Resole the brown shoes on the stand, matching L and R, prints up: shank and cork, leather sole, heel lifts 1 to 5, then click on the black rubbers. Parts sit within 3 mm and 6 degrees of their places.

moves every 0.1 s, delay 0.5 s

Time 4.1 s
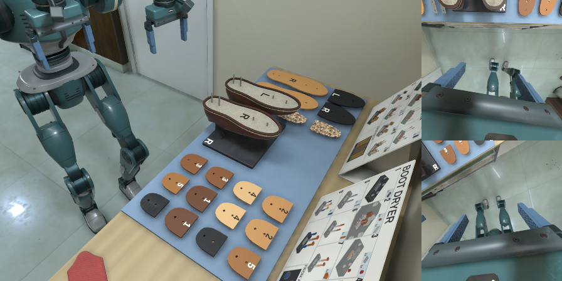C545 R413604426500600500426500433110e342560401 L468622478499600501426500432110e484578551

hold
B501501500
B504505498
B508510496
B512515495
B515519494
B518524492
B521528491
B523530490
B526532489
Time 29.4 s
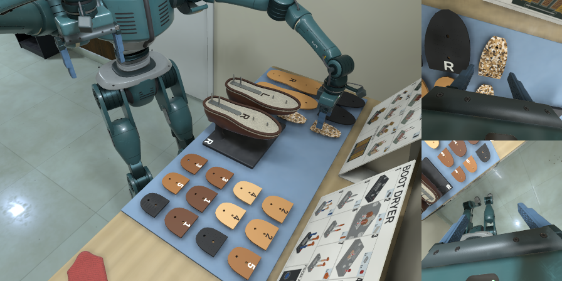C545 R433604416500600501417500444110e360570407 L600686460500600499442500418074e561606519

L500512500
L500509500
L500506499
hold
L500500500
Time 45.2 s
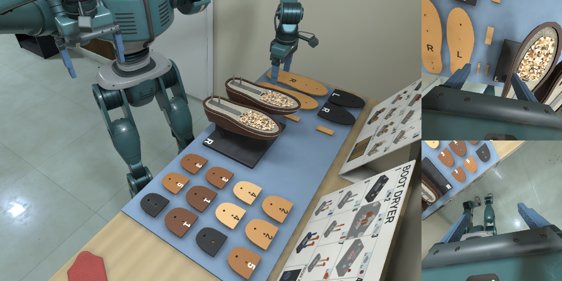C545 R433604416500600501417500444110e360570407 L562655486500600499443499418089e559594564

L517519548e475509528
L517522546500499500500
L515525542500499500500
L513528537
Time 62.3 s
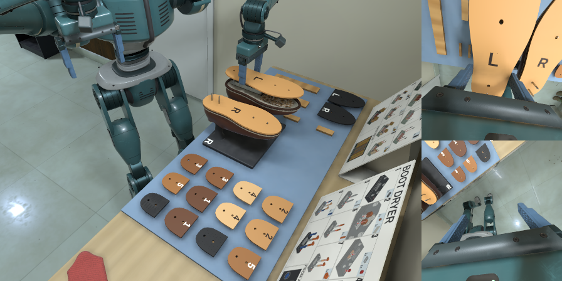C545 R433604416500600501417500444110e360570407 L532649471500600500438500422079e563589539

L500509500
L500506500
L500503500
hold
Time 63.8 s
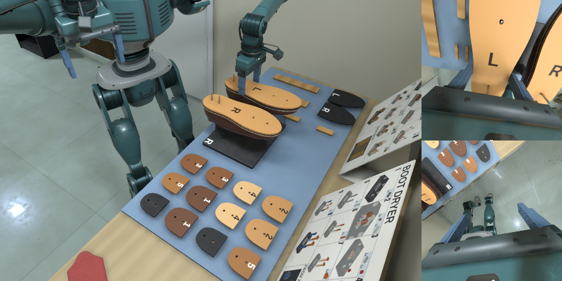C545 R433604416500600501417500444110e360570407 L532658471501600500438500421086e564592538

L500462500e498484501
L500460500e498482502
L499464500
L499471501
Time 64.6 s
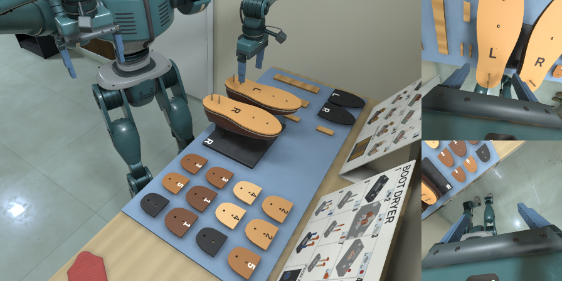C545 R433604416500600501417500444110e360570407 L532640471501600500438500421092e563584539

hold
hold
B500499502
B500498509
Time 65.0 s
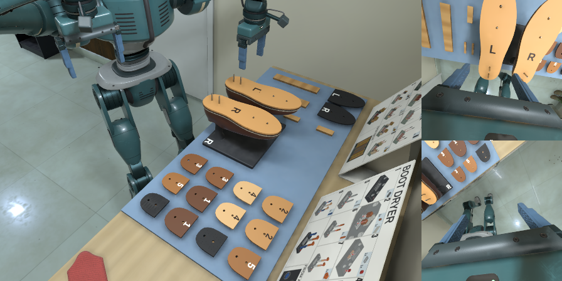C545 R433604416500600501417500444110e360570407 L532632471501600500438500421092e562582539

B500496519
B499494530
B499492539
B500490547
B500488555
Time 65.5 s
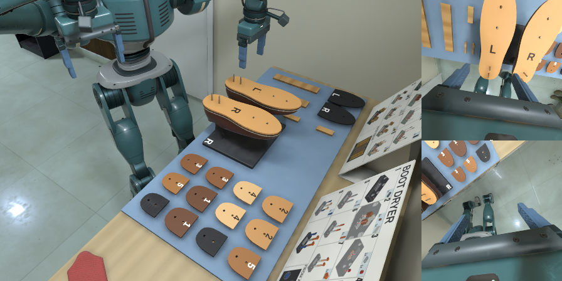C545 R433604416500600501418500443110e361570406 L532632471501600500439500421092e562582540

B500487562
B499486568
B499484573
B500484576
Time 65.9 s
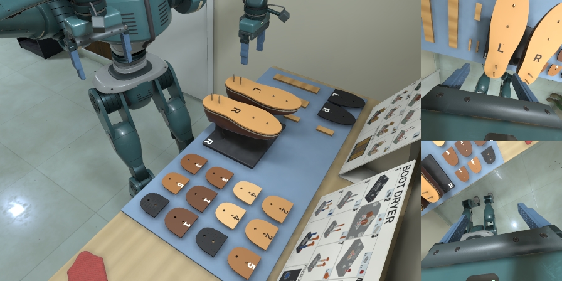C545 R440604415500600501424500436110e371570397 L534632480501600500447500415092e555582553

B500483578
B500483579
B500483580
B500484578
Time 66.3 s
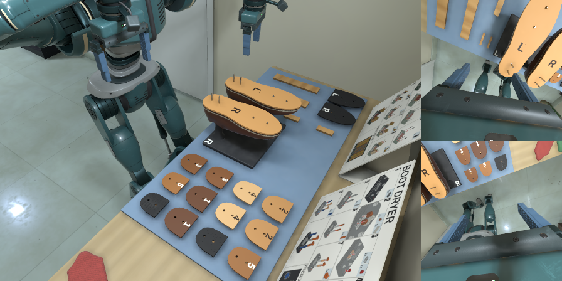C545 R455604415499600501438500422110e392570383 L534632497500600500464500407092e540582574

B500484575
B500485571
B500486565
B499488559
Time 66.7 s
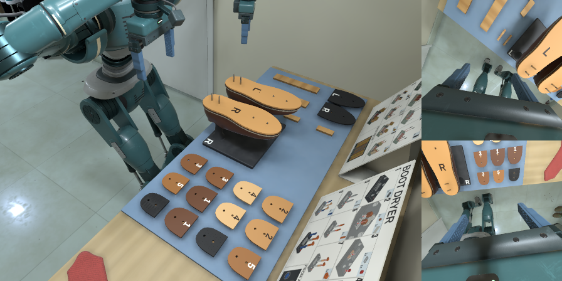C545 R472604419499600501458500409110e419570373 L530632517500600500487500401092e517582594

B499490551
B500491542
B500492534
B500495524
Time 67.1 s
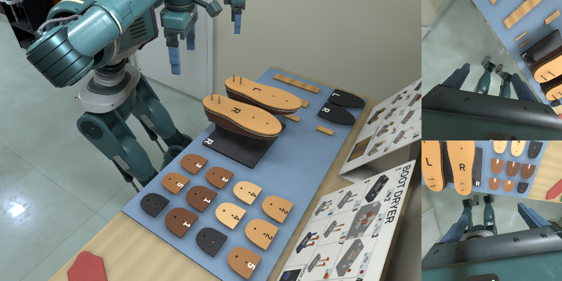C545 R487604427499600500479500402110e445570370 L521632535500600500510500400092e493582607

B500497515
hold
hold
hold
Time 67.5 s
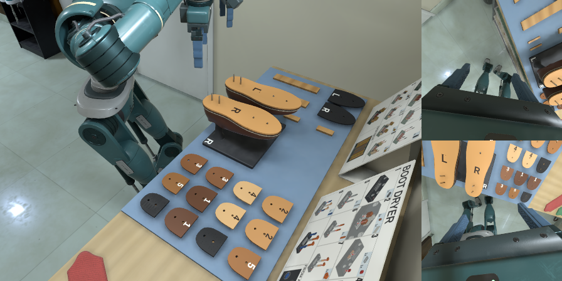C545 R496604433499600500494500400110e461570371 L514632545500600500524500403092e477582612

hold
hold
R499507493500500500476
R497516485
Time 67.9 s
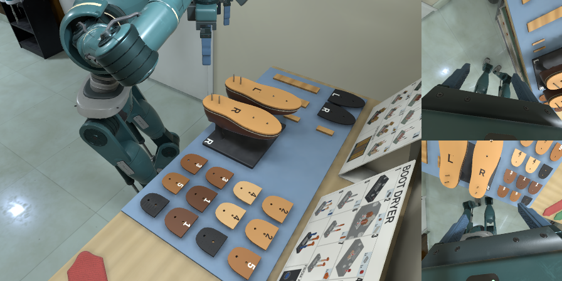C545 R498604435499600500498500400110e464570371 L512632548500600500528500404092e474582612

R495524477500501500500
R494530472500503500500
R493534468500505500500
R493536465500507500500
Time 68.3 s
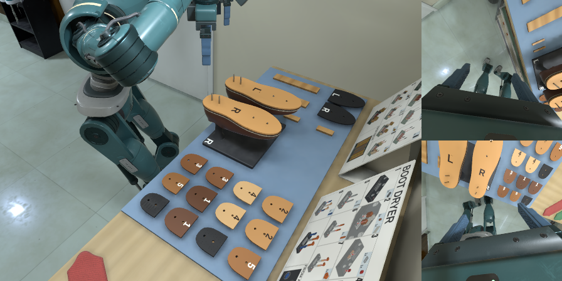C545 R498605434499600500497500400109e463571370 L512632548500600501528500404092e474582612

R492536464500509500500
R492536465499510500500
R493537466499511500500
R493536466500511500500
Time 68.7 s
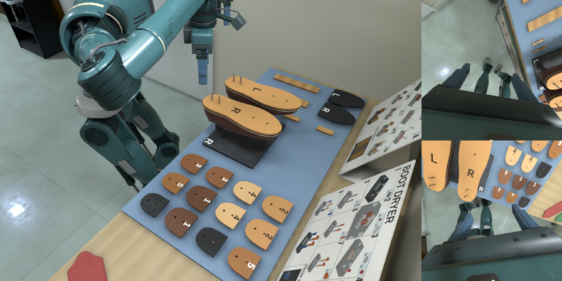C545 R495618422499600500493500400086e452582363 L512632548500600500528500404092e474582612

R492537464500511500500
R493536465500511500500
R493536465499511500500e468514502
R493537465499511499500
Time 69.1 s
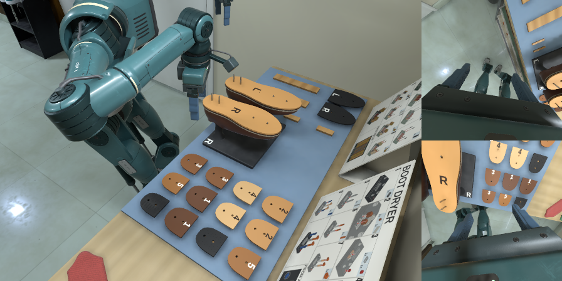C545 R491634407499600500479500402086e436593358 L512632548500600500528500404092e474582612

R493537466500511499500
R493537466500511500500
R494537467500510500500
R494537468500509500500
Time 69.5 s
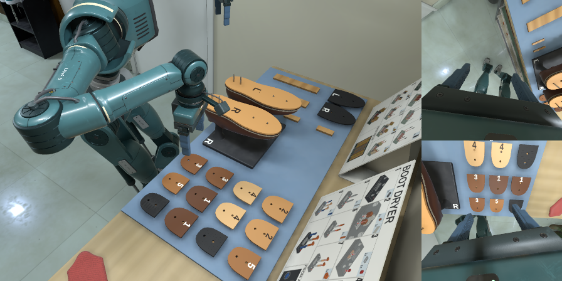C545 R488650392499600500463500407086e420599358 L512632548500600500528500404092e474582612

R494535471499507500500e493501501
R495532475499505499500e497502501
R496528481e500500500
R497523486500501500500e503498499
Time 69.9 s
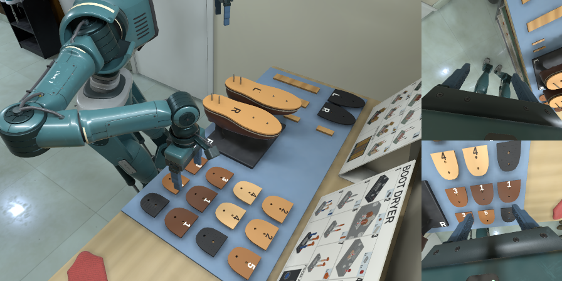C545 R484667377500600501448500414086e411602359 L512632548500600501528500404092e474582612

R499517492e504499499
R500511496e504502500
R500507499e502499499
R500504500e502500500
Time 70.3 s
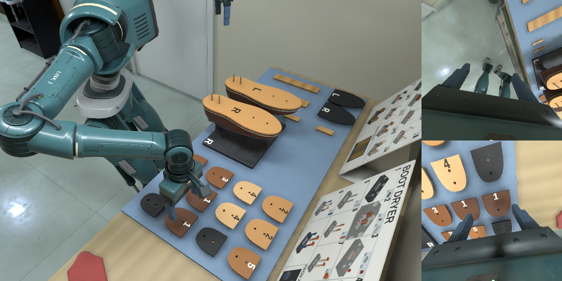C545 R482681366500600500442500419086e410602360 L512632548500600501528500404092e474582612

Re501502500
hold
hold
hold
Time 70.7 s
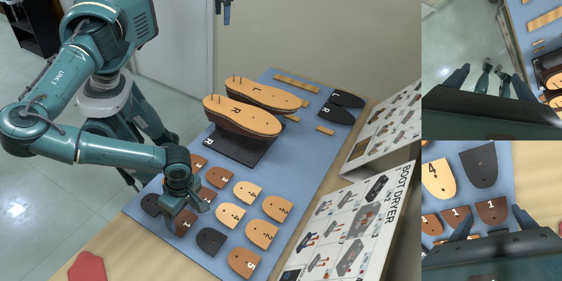C545 R481687363500600500441500419086e412601359 L512632548500600501528500404092e474582612

hold
R500506499
R500512499500499500500e508494498
R500513499e510493498
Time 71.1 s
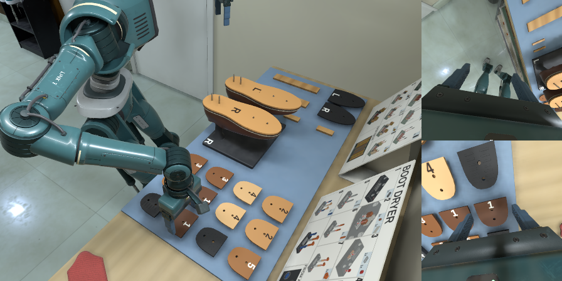C545 R481687363500600500441500419086e412602359 L512632548500600501528501404092e474582612

R500511500e509494498
R500509500e506497499
R500507500e505496498
Re504499500
R500501500
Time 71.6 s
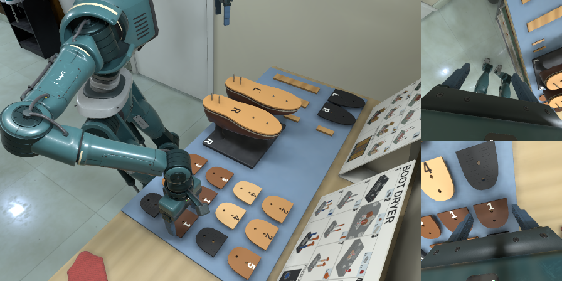C545 R481690363500600500442500418086e415600359 L512632548500600501528500404092e474582612

hold
hold
hold
R500500500500500500485
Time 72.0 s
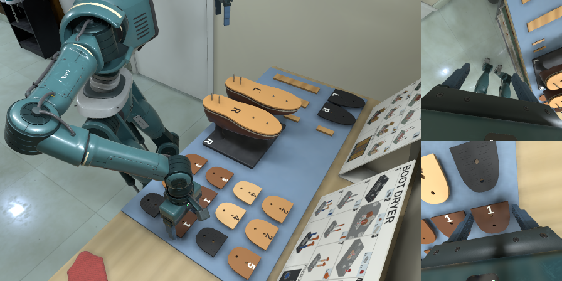C545 R481694363500600500442500418086e417599358 L512632548500600501528501404092e474582612

hold
hold
hold
hold
hold
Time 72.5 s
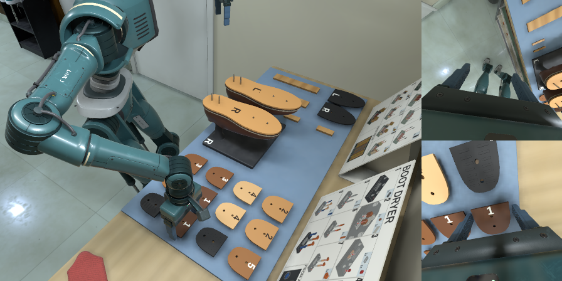C545 R481694363500600500442500418086e417599358 L512632548500600501528500404092e474582612

R500495500
R500485501
R501474505
R502465511
R505462519
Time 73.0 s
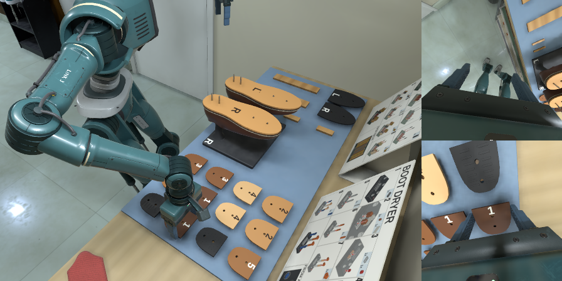C545 R481694363500600500442500418078e417599358 L512632548500600501528500404092e474582612

R508462527
R510466535
R512470540
R513475542
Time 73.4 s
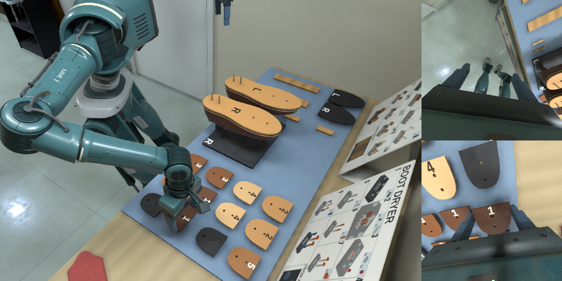C545 R482684365500600500442500418078e412599359 L512632548500600501528501404092e474582612

R514479544
R514481546
R514482546
R513483546
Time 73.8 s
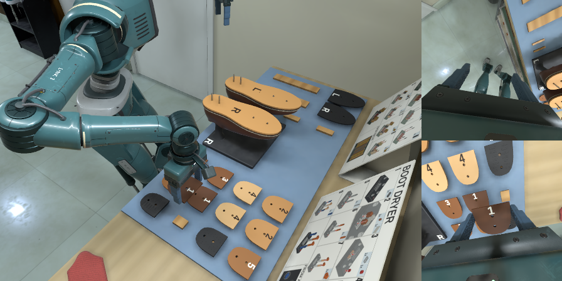C545 R486669380500600500442500419078e415598358 L512632548500600501528501404092e474582612

R514483546e545491506
R514483546e547488510
R514484546e548488513
R514484546e548486518
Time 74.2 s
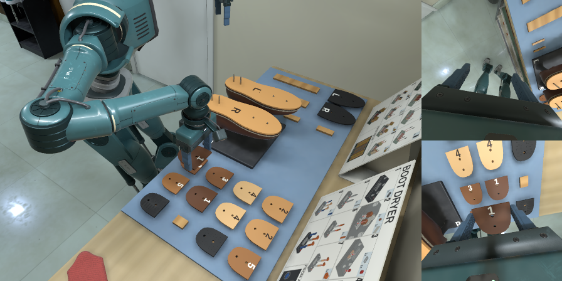C545 R493660399500600500442500419078e430597357 L512632548500600501528501404092e474582612

R514484546501500499500e547486523
R513485543
R511488539
R510492533
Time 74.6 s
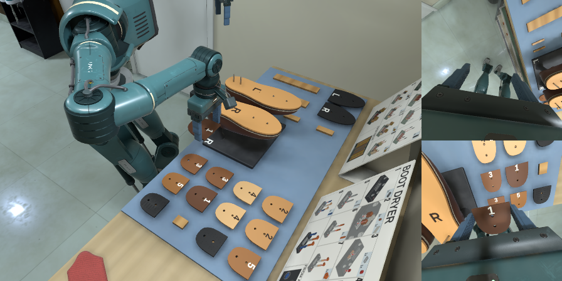C545 R499652419500600500442500419078e451592361 L512632548500600501528501404092e474582612

R509495528
R506499520
R503504512
R502505505
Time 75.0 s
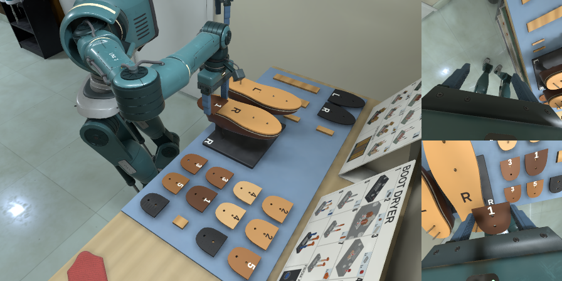C545 R505646438500600500442500419078e470587371 L512632548500600501528501404092e474582612

R501504501
R500502500
R500501500
hold
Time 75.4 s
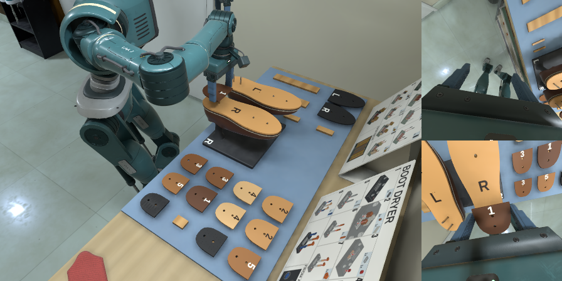C545 R508646447500600500442500419078e479586377 L512632548500600501528501404092e474582612

hold
hold
hold
R499504502
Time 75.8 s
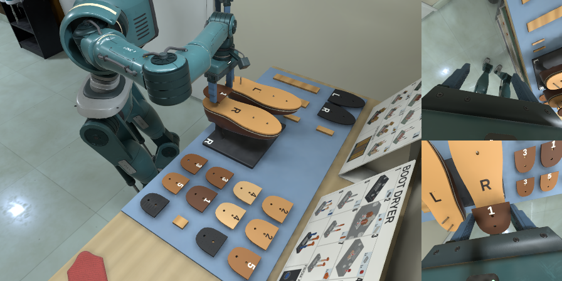C545 R508647448500600500442501419078e479586377 L512632548500600501528500404092e474582612

R499508504499499501500
R499511503
R500512501
R500512500
R500512500
R500511500
R500509500
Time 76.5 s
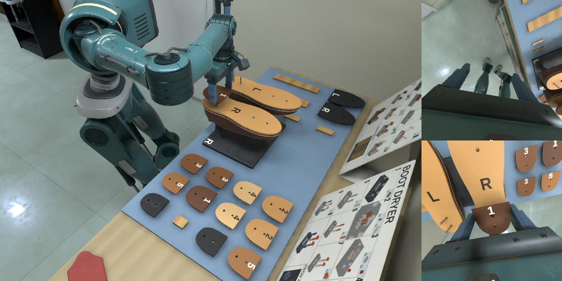C545 R508650449499600499443499418078e481587379 L512632548500600501528500404092e474582612

R500505500
R500503500
hold
hold
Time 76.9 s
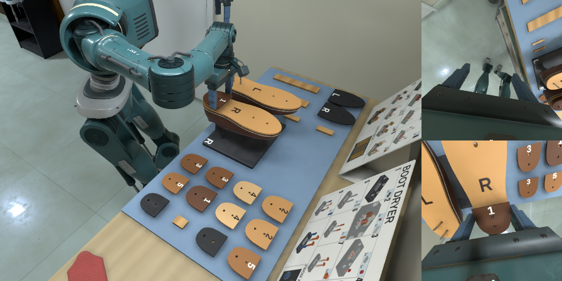C545 R508655449499600500443499418078e481590379 L512632548500600501528500404092e474582612

hold
hold
hold
R500500500500500500510
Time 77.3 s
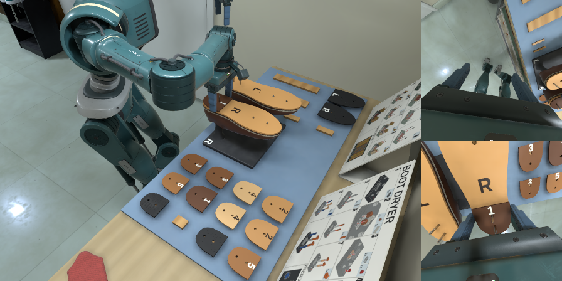C545 R508657449500600500443499418078e481591379 L512632548500600501528500404092e474582612

R500500500500500500509
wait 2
R500495499e498493498
R499485498
R498480491
R496482481
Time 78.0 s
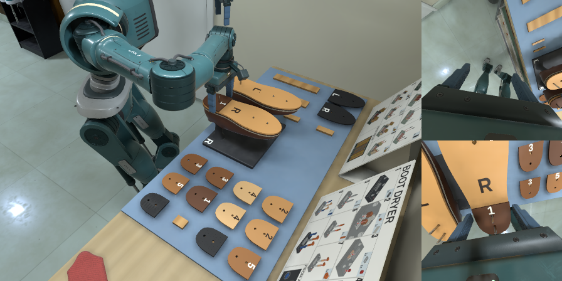C545 R508657449500600500443499418087e481591379 L512632548500600501528500404092e474582612

R494489469
R493499457
R492508451
R491514450
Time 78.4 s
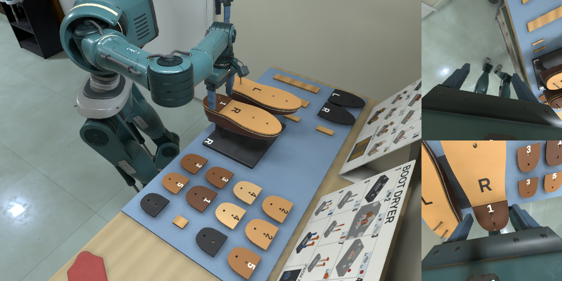C545 R508651447500600500443499418087e479588377 L512632548500600501528500404092e474583612

R491517451
R491519451
R491521452500501500500
R492523453
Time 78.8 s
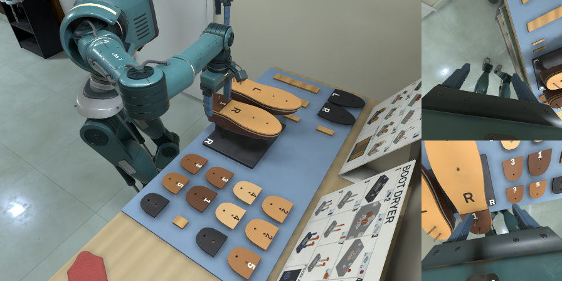C545 R504650430500600500443500418087e464590366 L512632548500600500528500404092e474583612

R493525455
R493528457
R493531461
R494533468
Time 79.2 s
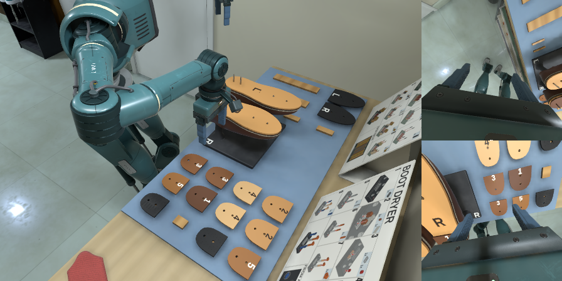C545 R500658409500600501442500418087e443596359 L512632548500600500528500404092e474583612

R496532477
R498529486
R500524492
R500517497
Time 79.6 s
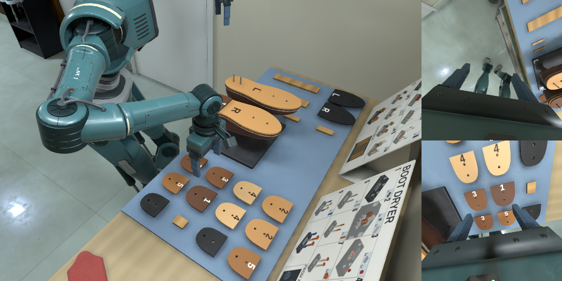C545 R496671390500600501442500418087e430598357 L512632548500600501528500404092e474583612

R500510499
R500505500
R500503501
R500501501
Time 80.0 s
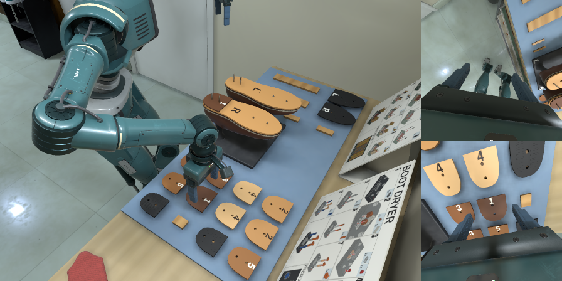C545 R495683383500600500442500418087e430598357 L512632548500600501528500404092e474583612

hold
hold
hold
hold
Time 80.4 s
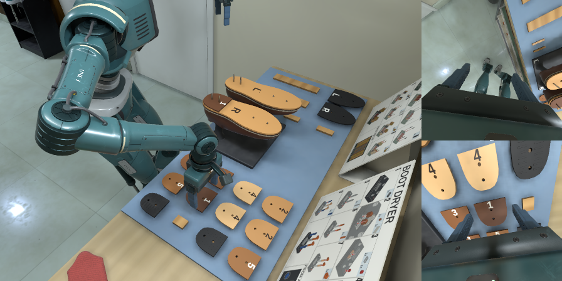C545 R495687382500600500442500418087e431599357 L512632548500600501528500404092e474583612

R501506500
R501513501
R500515501
R500512500
R500509500
R500508500
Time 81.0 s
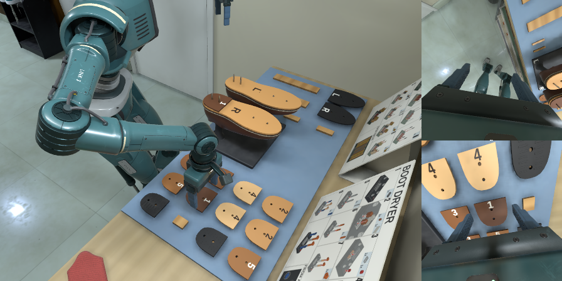C545 R495687382500600500442500418087e432599358 L512632548500600501528500404092e474583612

hold
hold
hold
hold
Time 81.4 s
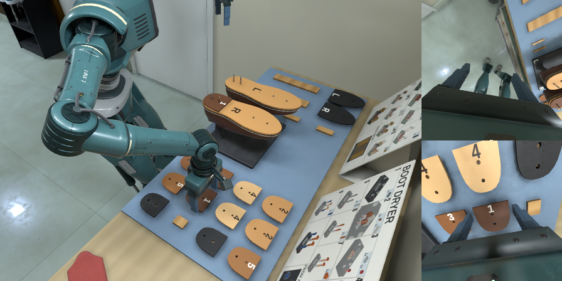C545 R495693383500600500442500418087e435600358 L512632548500600501528500404092e474583612

R500500500500500500483
hold
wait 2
R500498500
R500489500
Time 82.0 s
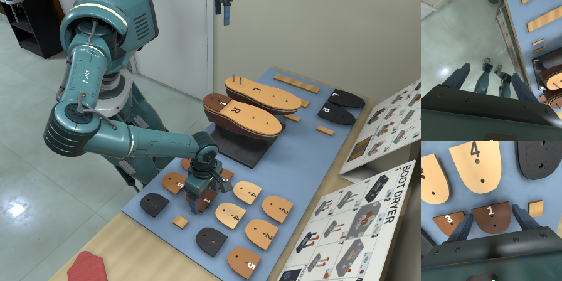C545 R495694383500600500442500418087e435600358 L512632548500600501528500404092e474583612

R500478501
R500465503
R501456506
R503451512
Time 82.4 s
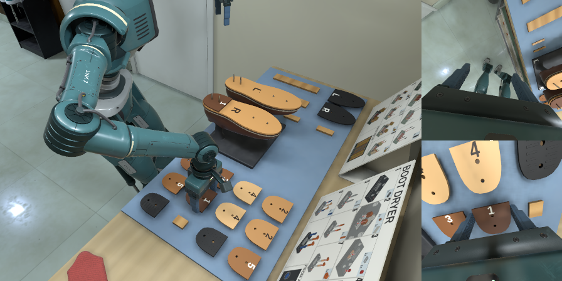C545 R495694383500600500442500418078e435600358 L512632548500600501528500404092e474583612

R505451518
R508455525
R511459532
R513465539500500500500e531491503 Le500501500
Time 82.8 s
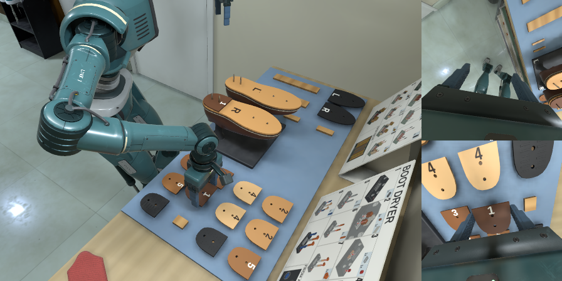C545 R495682384500600500442500418078e429598357 L512632548500600501528501404092e474583612

R514472543e538487507
R515478546
R516484549
R517487550
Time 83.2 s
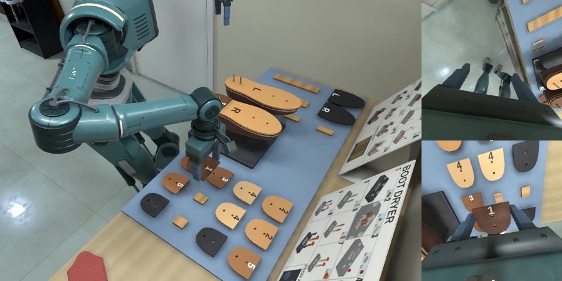C545 R498661393500600500442500419078e433597358 L512632548500600501528501404092e474583612

R517488551
R516489551
R516489551e544486531
R517489551e541484534
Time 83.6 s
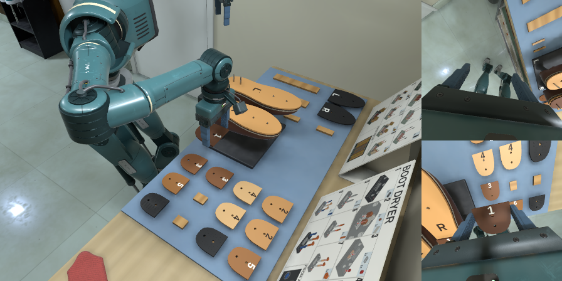C545 R505650411500600499442500419078e452591361 L512632548500600501528501404092e474583612

R517489550
R517491550
R516493551
R516497548
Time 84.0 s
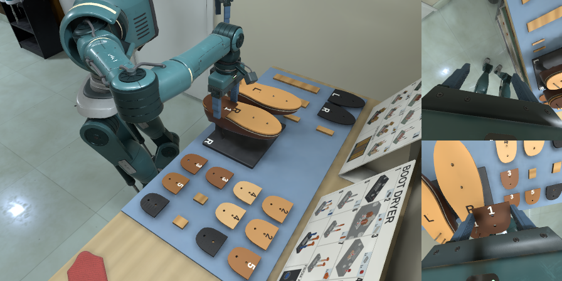C545 R513645434500600500442499419078e473586373 L512632548500600501528501404092e474583612

R514502543
R511509534
R509513525
R505514514
